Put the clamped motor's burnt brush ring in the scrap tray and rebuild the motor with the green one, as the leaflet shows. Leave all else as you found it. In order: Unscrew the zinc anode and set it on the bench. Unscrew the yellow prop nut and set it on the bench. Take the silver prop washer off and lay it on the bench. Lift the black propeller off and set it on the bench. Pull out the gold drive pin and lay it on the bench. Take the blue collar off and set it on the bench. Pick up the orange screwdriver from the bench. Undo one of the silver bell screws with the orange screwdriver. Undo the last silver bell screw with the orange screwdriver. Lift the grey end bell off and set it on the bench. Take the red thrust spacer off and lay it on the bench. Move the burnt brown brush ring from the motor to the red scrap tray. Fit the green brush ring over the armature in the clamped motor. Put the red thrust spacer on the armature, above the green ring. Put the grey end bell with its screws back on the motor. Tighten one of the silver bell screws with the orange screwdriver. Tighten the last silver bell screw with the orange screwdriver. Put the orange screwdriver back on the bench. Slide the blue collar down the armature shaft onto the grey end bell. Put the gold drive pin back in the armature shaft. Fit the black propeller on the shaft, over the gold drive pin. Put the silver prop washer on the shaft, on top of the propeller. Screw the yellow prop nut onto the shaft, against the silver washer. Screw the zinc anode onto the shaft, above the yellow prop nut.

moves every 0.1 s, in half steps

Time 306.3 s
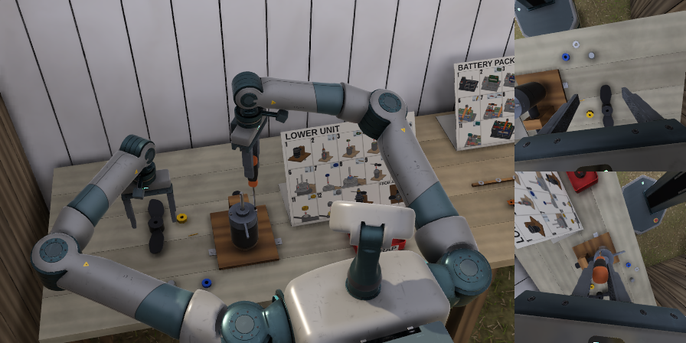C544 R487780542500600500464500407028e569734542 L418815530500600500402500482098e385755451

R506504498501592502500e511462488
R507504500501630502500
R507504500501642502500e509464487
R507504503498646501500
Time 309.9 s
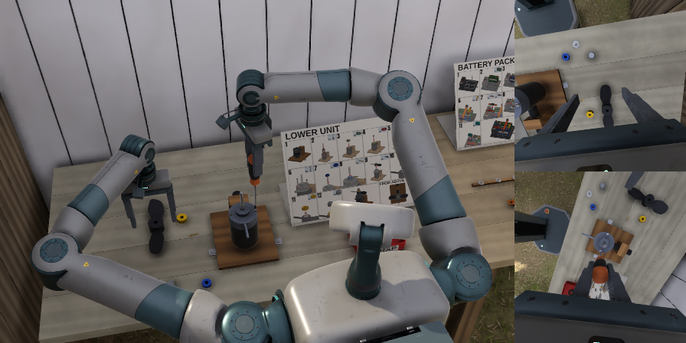C544 R489779543500600500449500586028e574715535 L418815530500600500402500482098e385755451

R501500502500356500500e490542521
R501500502500356500500
R500498500500356500500
R500498496502356499500
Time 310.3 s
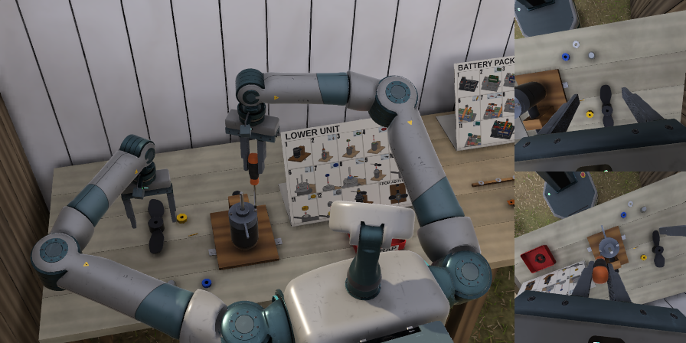C544 R488779543500600500402500520028e573722538 L418815530500600500402500482098e385755451

R497498495502356499500
R497498495502356499500e483534511
R499498498500356500500
R501498497500356500500
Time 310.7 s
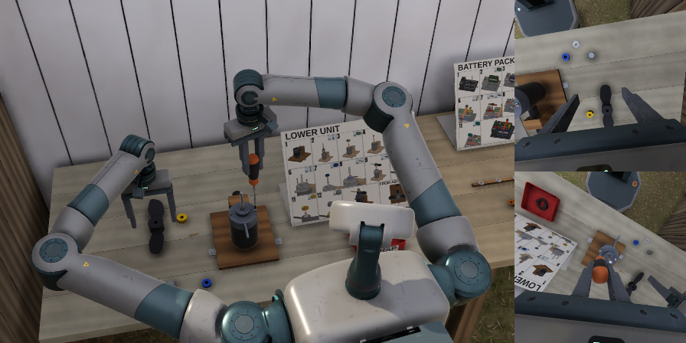C544 R487779543500600500419500441028e571728541 L417815530500600500402500482098e385755451

R502498496500356500500
R502498492502384499500e486522504
R500498493502428499500
hold
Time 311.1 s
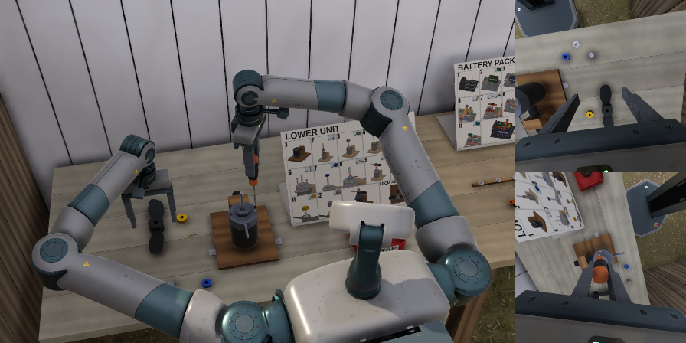C544 R487779542500600500476500403028e570732542 L418815530500600500402500482098e385755451

R502496499500492500500
hold
hold
R503508498500492500500
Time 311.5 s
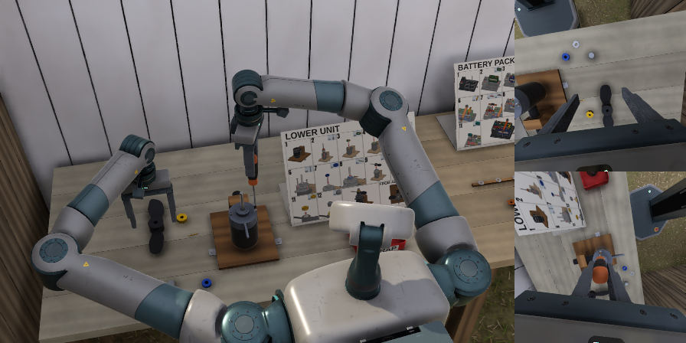C544 R487779542500600500479500402028e570732542 L418815530500600500402500482098e385755451

R502514496500486500500
R502514496500486500500
hold
hold
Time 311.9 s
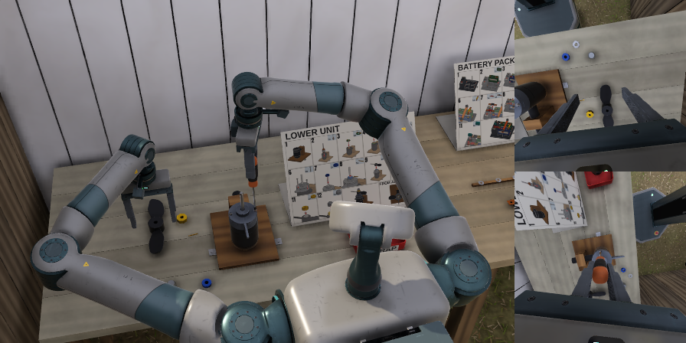C544 R487780542500600500486500401028e570733542 L418815530500600500402500482098e385755451

hold
R503504501500546500500
R504504502500590500500
R504504502500628500500e507480493
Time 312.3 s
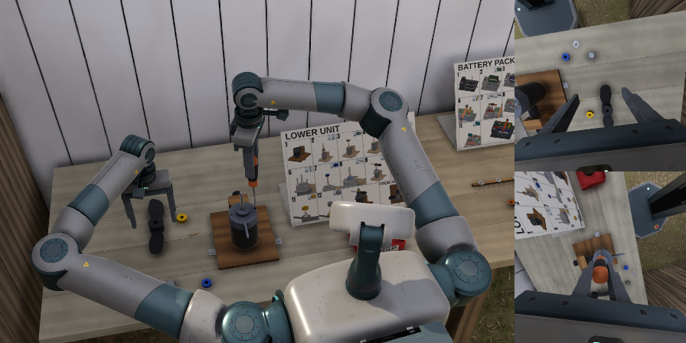C544 R487780542500600500467500406028e570732542 L418815530500600500402500482098e385755451

R507504500501638502500
R507504500501642502500
R506504501500642500500
R508504502498642501500e505472490
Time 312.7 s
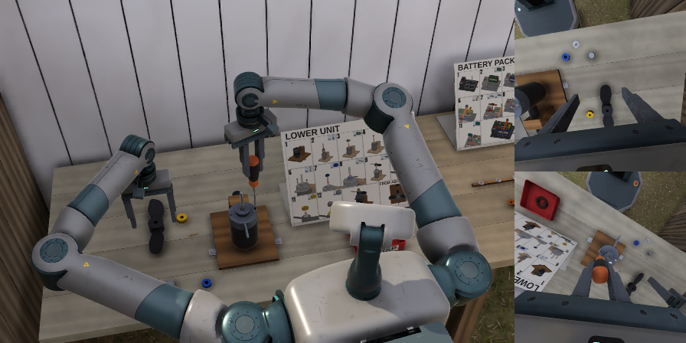C544 R487780543500600501414500449028e572728541 L418815529500600500402500482098e385755451

R508504502498642501500
R506504498500642500500
R508504497500644500500
R507504496500644500500e501466483
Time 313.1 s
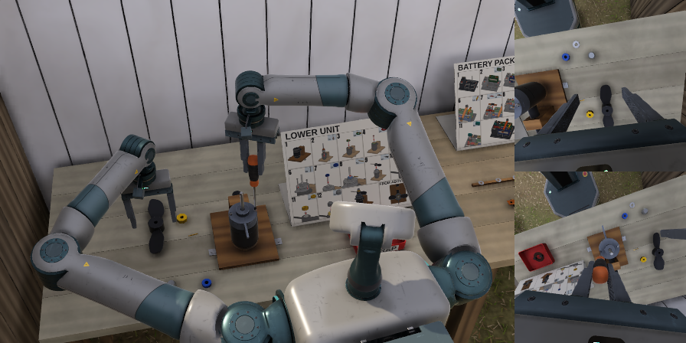C544 R488780543500600500407500537028e573722538 L418815530500600500402500482098e385755451

R507504496500642500500e501462480
R507504496500642500500
R506504494500642500500
R502504492502642499500
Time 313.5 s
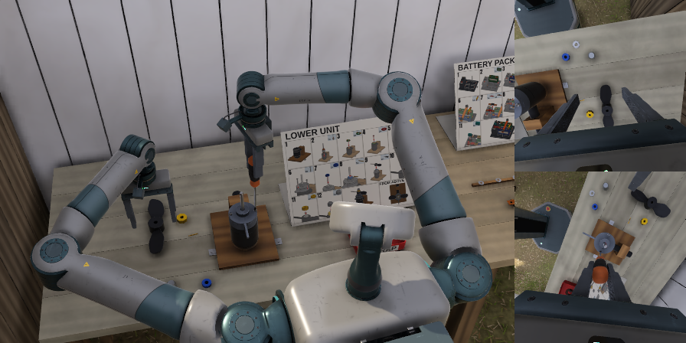C544 R489780542499600500463500593028e574715535 L418815529500600500402500482098e385755451

R502504492502642499500
R503504493500642500500e488458470
R501504494500644500500
R500504496500644500500
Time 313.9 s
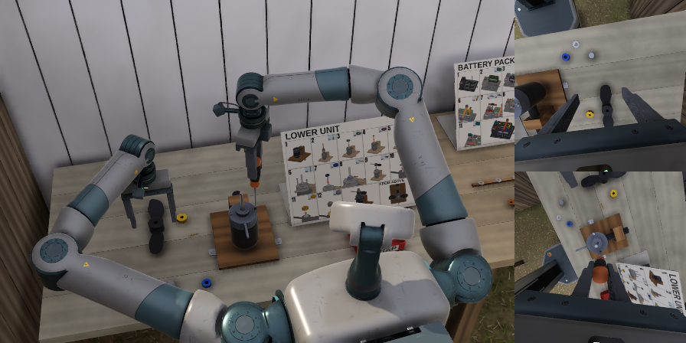C544 R489780542500600500542500591028e574708530 L418815530500600500402500482098e385755451

R500504496500636500500
R501504497500598500500
R502504499500556500500
hold
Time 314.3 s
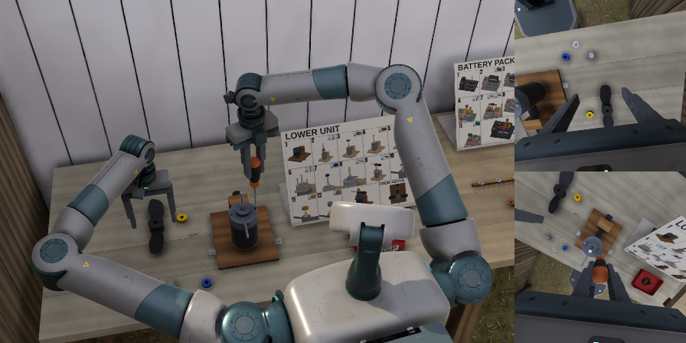C544 R488781541500600500586500551028e572703526 L417815529500600500402500482098e385755451

hold
hold
hold
R503504501500496500500 L503484498500488496493
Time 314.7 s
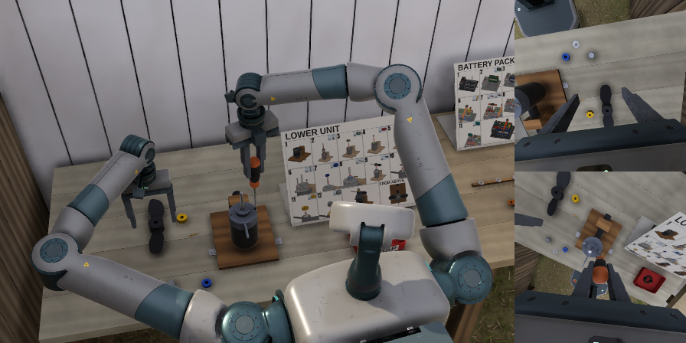C544 R488781541500600500587500549028e572703526 L418815530500600500402500482098e385755451

R504500500500490500500 L503470498498476489485
R503484498 L502456499498464485500
R500466493502490499500e495490489 L503450498498460482492
R500460488502472499500e495490489 L503446498498458482500
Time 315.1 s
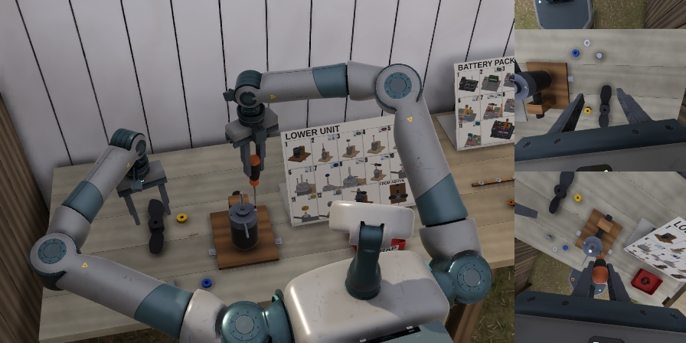C544 R488779542500600500585500553028e572703525 L418810530507600499406507466075e385754450

R501468483500448500500 L505444497500458481493
R501480476500422500500 L505446497499458479500
R502486470500404500500 L506450498499458479492
R500488467500394500500 L509452499497458481500
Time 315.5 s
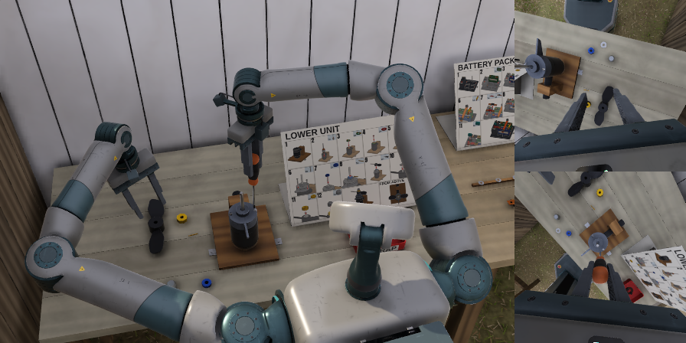C544 R488775538500600500559500581028e573703526 L418801529519598502418517444060e384753447

R499488465500390500500 L512454497497458481492
R498488463500388500500 L516454495498458482500
R499490465500388500500e493528519 L519458493497458481500
R497492469500390500500e489528516 L525462491494458480500
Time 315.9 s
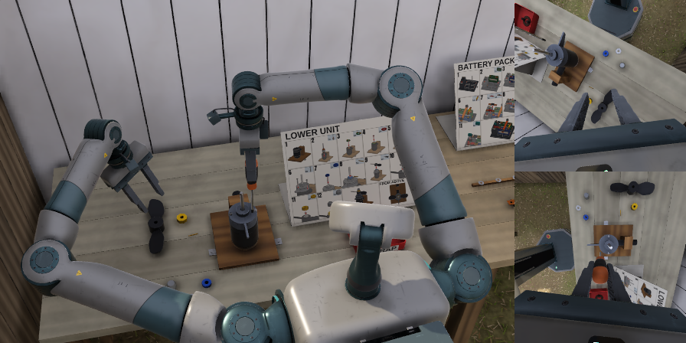C544 R487773532500600501490499600028e573707529 L420793529529595507439524424052e383752444

R494496473501394502500e489530516 L530466488489460479500
R483502477505404508500e501530521 L535468487486462478500
R478508481510416520500e516530525 L538470485483464477500
R469514484513426532500e532534532 L542474485483464477500
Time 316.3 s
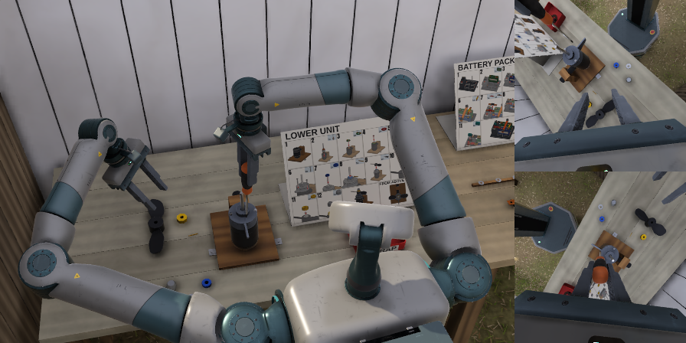C544 R484773529495600502444495583028e573711532 L425789527538592507459524412052e383751442

R460520485515432538500 L548476481483464477500
R456524488515434542500 L552478481483462477500
R451526491515436542500 L551480479485462476500
R450526489515436542500 L552482481485462476500
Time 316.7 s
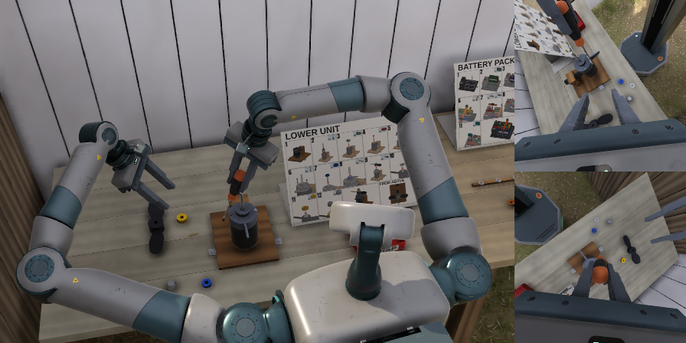C544 R476778527468595505419470550028e580719539 L433785524549587509485519403052e382751440

R450528489515436542500 L552482481485464476500
R452526488515434542500 L552482481483464477500
R453524485517434541500 L553482483483464477500e494502475
R455524481518436543500 L552486485483464477500e493502471
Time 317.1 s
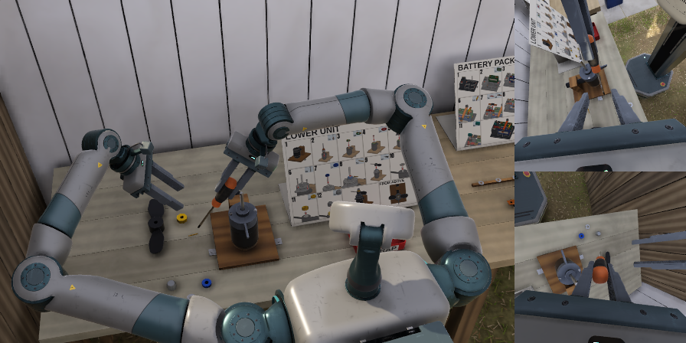C544 R467783525446584496416447514028e586734546 L442782522558581512508510401052e381753435

R457524480517438541500 L549490488485464476500
R463522483515444538500 L545498488487470480500
R468518487511454531500 L542502492490478485500
R483512492507470522500 L540510496495488492500
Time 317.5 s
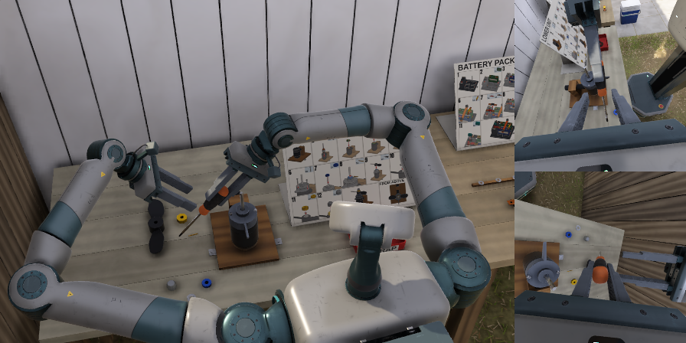C544 R460787523433572483429431485028e588750551 L449782520564575517525501403052e380753431

L538516500
R501498497 L534522502
L533526503
L529528505
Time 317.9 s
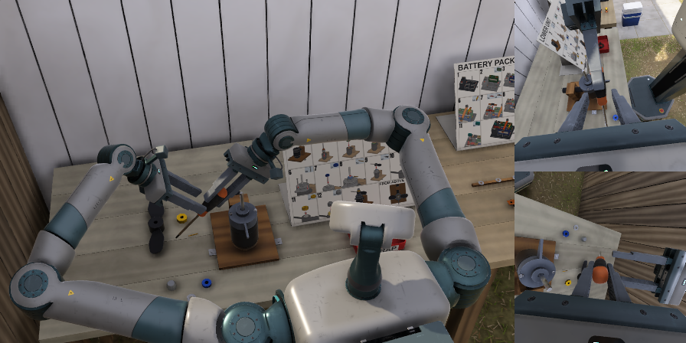C544 R460787522431570481432429481028e588754551 L454786521564575517526500403052e380754432

L528528506
L528528506
L527526504
L520518501
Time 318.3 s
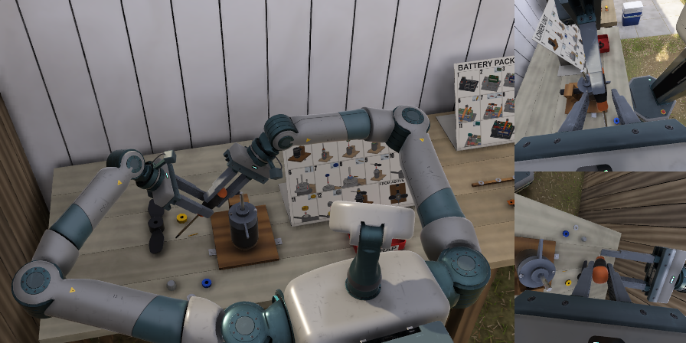C544 R460787522431570481432429481028e588754551 L458791522564575517526500403052e380756434

L512508500500498500460
L506500498500498500460
L503498498500500500465
hold
L504498500500500500500
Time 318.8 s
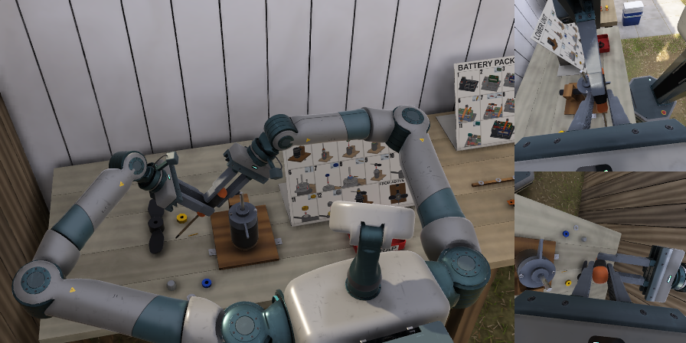C544 R460787522432570481432429481028e588754551 L459792522564575517526500403031e380756434

hold
hold
hold
R502496499500500500525
hold
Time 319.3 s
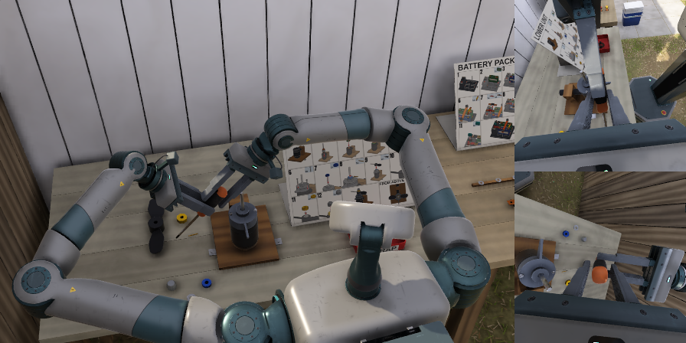C544 R460787522432571481432429481054e588754551 L459792522564575517526500404031e380756434

R502498499
L502496499
R512490500
R527474504
R550452511e545474500
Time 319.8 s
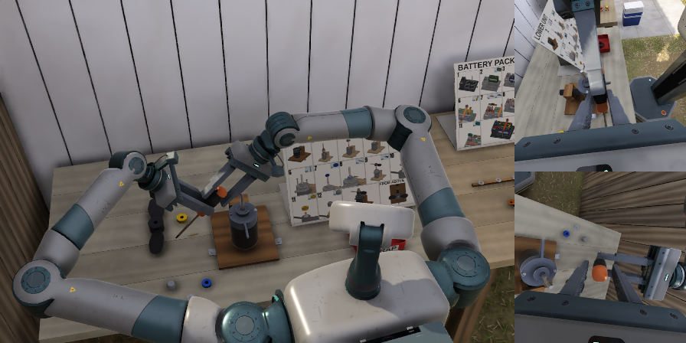C544 R462785523432571481432429482053e589754551 L459792522564575517526500404031e380756434

R575434516
R599438517501500494500
R621462518504500483500
R634494516507502474500 L501504509499500503500
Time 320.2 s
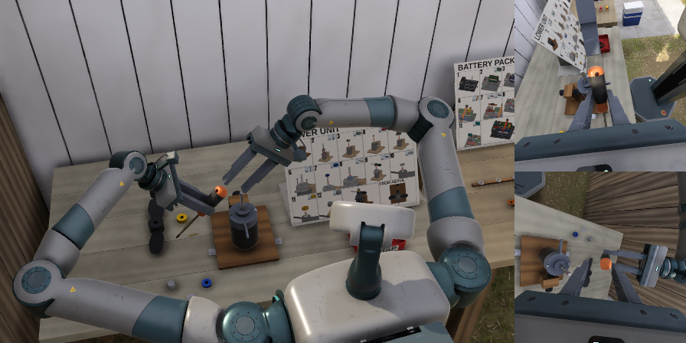C544 R478776526435574483429432481053e602748551 L459792522564575517526500404031e380756434

R643516515507502467500 L495516534498502508500
R646528513508502464500e580470484 L491530563496502517500e519484574
R647534515508502464500e579472483 L487542591496504524500e531478601
R647536515508504464500 L485550610497504528500e542478618
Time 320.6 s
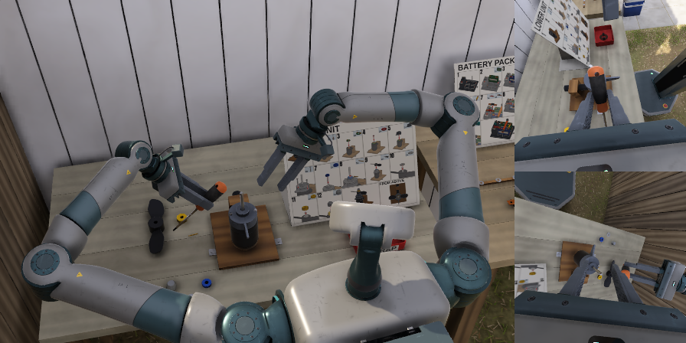C544 R498780529448584487418446480053e616743549 L457796531559579515525500403031e383754444

R649536514508504464500 L483554618496504531500e552480626
R648534512507504462500 L484558620497502533500e560482628
R648534512507504462500 L484560620497502533500e568488628
R648532512507504462500 L487564617495502534500e576492627
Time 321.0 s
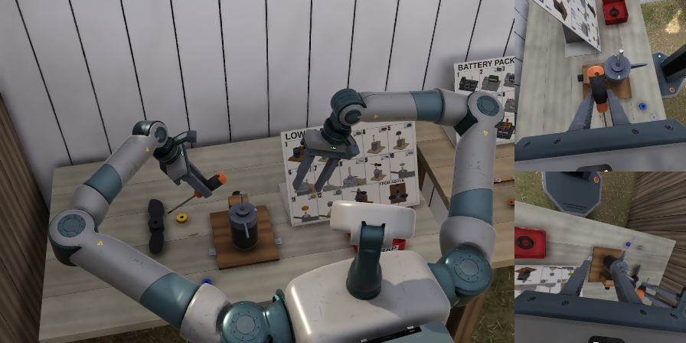C544 R522786532465593492409464480053e629739545 L454806551545588511522501402031e392751464

R649532514507504462500 L493568616495504534500e585496626
R649532514508502461500 L502576610495504534500
R649530514508502461500 L510582605495504534500
R638528511508502464500 L516588599495504534500
